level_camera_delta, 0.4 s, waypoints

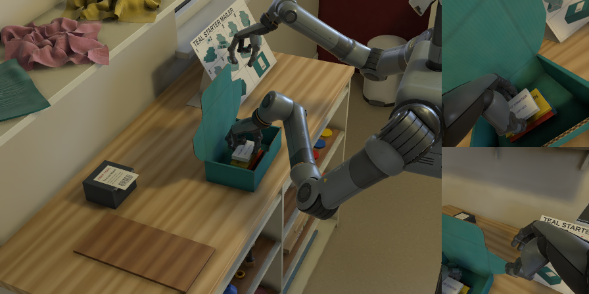R 21 985 1781, -20 88 -42, -91 -2 40, 37, tips 17 20 124, 26 73 125, 6 73 124, -13 40 67. L 18 1182 1574, -2 100 -1, 91 2 -41, 49, tips 16 -14 124, 26 -79 125, 6 -79 125, -14 -42 57. Base. Camera 1248, -3 60 80, 100 5 0

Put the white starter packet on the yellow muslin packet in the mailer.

R500501500500499501501t500500500i500500500m500500500r500500500 L500514500501500500485t502482497i499509499m500509498r500501501 B500500500
